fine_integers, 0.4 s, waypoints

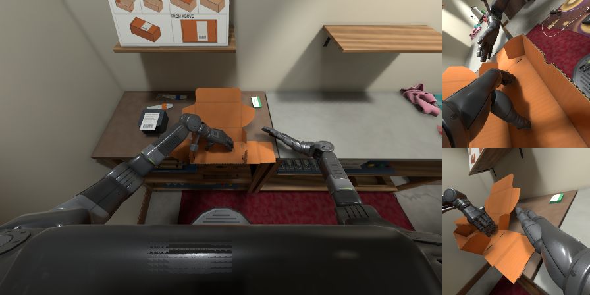R 434 -232 798, -21 86 -46, 93 31 17, 28, tips 56 104 75, 27 143 96, 4 150 106, -18 145 97, -40 124 84. L 438 10 775, 2 -3 -100, 0 100 -3, 96, tips 15 13 122, 21 -106 124, 4 -106 125, -12 -107 121, -27 -103 103. Base. Head 0 58. Camera 63 -2 1412, 52 0 -86, 0 -100 0
43361,-23205,79822,-11808,-18430,-9238,2807,5552,10368,7452,2695,14348,9637,439,15002,10634,-1763,14524,9722,-4021,12390,8422,43819,1003,77460,-72,31192,-526,9600,1492,1344,12176,2086,-10628,12390,405,-10646,12518,-1242,-10715,12128,-2743,-10297,10298,0,0,0,4,10133

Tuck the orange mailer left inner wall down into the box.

43431,-23174,79743,-11824,-18401,-9230,9600,5535,-616,11738,2158,13113,10707,438,12813,11114,-1337,13360,10389,-3366,12490,8356,43352,1652,75570,-83,31374,65,8992,1557,823,12266,2080,-10612,12395,496,-9001,12817,-1236,-10700,12132,-2778,-10410,10187,2,-1,4,-53,10065
